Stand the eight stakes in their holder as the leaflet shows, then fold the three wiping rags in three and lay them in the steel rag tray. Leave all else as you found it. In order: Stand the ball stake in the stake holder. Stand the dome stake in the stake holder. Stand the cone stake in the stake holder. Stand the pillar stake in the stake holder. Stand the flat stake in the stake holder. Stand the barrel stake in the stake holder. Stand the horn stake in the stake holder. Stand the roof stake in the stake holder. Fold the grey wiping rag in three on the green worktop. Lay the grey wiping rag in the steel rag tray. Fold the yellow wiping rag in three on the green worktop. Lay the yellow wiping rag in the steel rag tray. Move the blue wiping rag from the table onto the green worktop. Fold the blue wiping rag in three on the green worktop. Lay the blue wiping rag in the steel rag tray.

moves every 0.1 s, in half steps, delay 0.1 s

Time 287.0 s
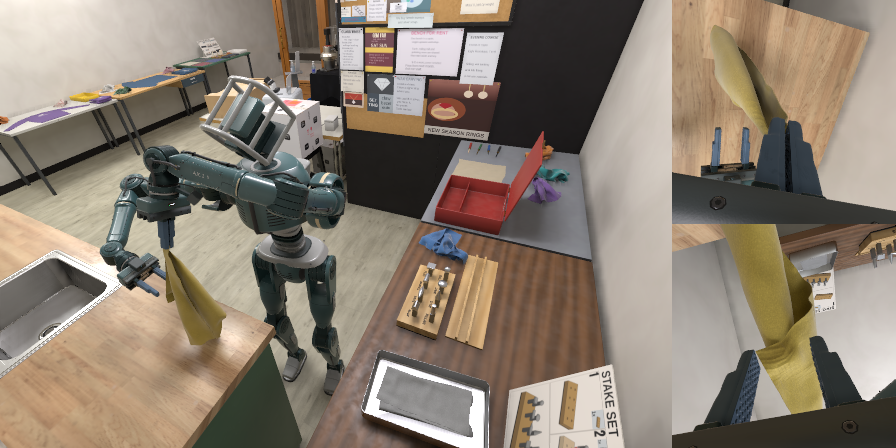C537 R358678412585531457545500589044e300642509 L386624398483593467458463417002e466596403

hold
hold
hold
hold
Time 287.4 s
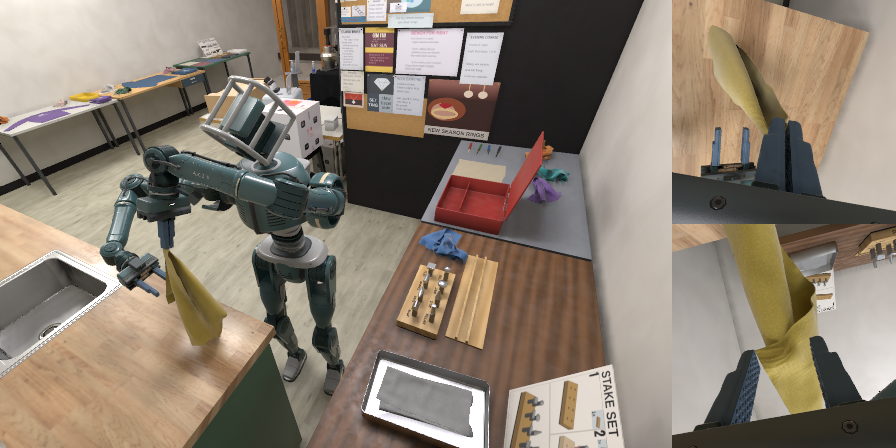C537 R357678412585531457545500589044e300642509 L386624398483593467458463417002e466596403

hold
hold
hold
hold
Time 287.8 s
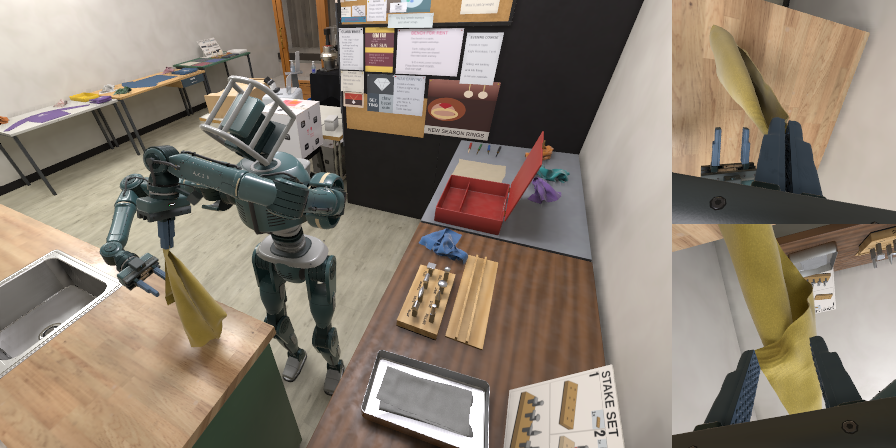C537 R358678412585531457545500589044e300642509 L386624398483593467458463417002e466596403

hold
hold
hold
hold
L500500500498506499500
